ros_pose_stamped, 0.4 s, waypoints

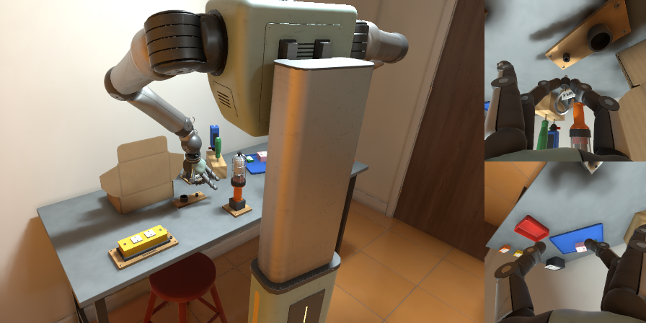R 402 -395 975, 38 -18 -91, 44 90 0, 59, tips 0 -40 145, 23 100 132, 0 37 146, -23 102 129. L 543 6 836, 34 -22 -92, 55 83 1, 10, tips 0 15 145, 23 -83 144, 0 -13 146, -23 -86 142. Camera -589 459 1518, 77 -46 -43, -49 -87 5
right_pose: {position: {x: 0.4015, y: -0.3953, z: 0.9753}, orientation: {x: 0.222, y: 0.951, z: -0.047, w: 0.210}}
right_gripper: {position: 0.0593}
right_thumb: {thumb_x: 0.0000, thumb_y: -0.0396, thumb_z: 0.1447}
right_index: {index_x: 0.0230, index_y: 0.0998, index_z: 0.1317}
right_middle: {middle_x: 0.0000, middle_y: 0.0373, middle_z: 0.1464}
right_ring: {ring_x: -0.0230, ring_y: 0.1022, ring_z: 0.1295}
left_pose: {position: {x: 0.5427, y: 0.0061, z: 0.8363}, orientation: {x: 0.284, y: 0.937, z: -0.055, w: 0.197}}
left_gripper: {position: 0.0101}
left_thumb: {thumb_x: 0.0000, thumb_y: 0.0148, thumb_z: 0.1446}
left_index: {index_x: 0.0230, index_y: -0.0830, index_z: 0.1437}
left_middle: {middle_x: 0.0000, middle_y: -0.0130, middle_z: 0.1462}
left_ring: {ring_x: -0.0230, ring_y: -0.0860, ring_z: 0.1420}

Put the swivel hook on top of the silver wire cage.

right_pose: {position: {x: 0.4014, y: -0.3953, z: 0.9752}, orientation: {x: 0.222, y: 0.951, z: -0.047, w: 0.210}}
right_gripper: {position: 0.0599}
right_thumb: {thumb_x: 0.0000, thumb_y: -0.0400, thumb_z: 0.1447}
right_index: {index_x: 0.0230, index_y: 0.1033, index_z: 0.1282}
right_middle: {middle_x: 0.0000, middle_y: 0.0375, middle_z: 0.1460}
right_ring: {ring_x: -0.0230, ring_y: 0.1025, ring_z: 0.1292}
left_pose: {position: {x: 0.5131, y: 0.0265, z: 0.9693}, orientation: {x: 0.272, y: 0.941, z: -0.058, w: 0.195}}
left_gripper: {position: 0.0000}
left_thumb: {thumb_x: 0.0000, thumb_y: 0.0085, thumb_z: 0.1422}
left_index: {index_x: 0.0230, index_y: -0.0879, index_z: 0.1401}
left_middle: {middle_x: 0.0000, middle_y: -0.0033, middle_z: 0.1423}
left_ring: {ring_x: -0.0230, ring_y: -0.0891, ring_z: 0.1397}
